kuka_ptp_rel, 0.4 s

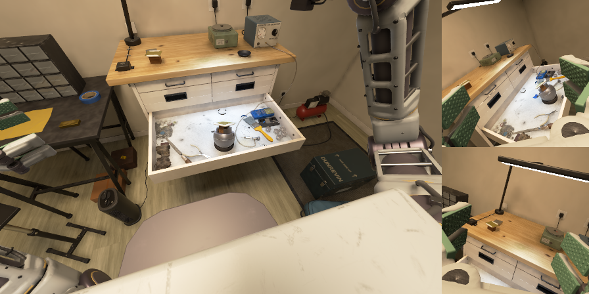R joints 44 54 -2 131 -123 65 30, 566 -252 650, 92 38 -7, 38 -92 -7, 112. L joints 11 7 41 143 -87 97 -31, 405 269 475, 58 -81 -7, -81 -57 -12, 112. Torso joints 232. Camera 97 -21 682, 60 -17 -78, -27 -96 0

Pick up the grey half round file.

R: PTP_REL {A1 1.24, A2 -0.10, A3 -0.55, A4 -0.42, A5 0.21, A6 0.50, A7 0.07}
L: PTP_REL {A1 0.75, A2 0.55, A3 -0.19, A4 -0.15, A5 -0.01, A6 -0.04, A7 0.78}
SET_torso({t1 -35.1})
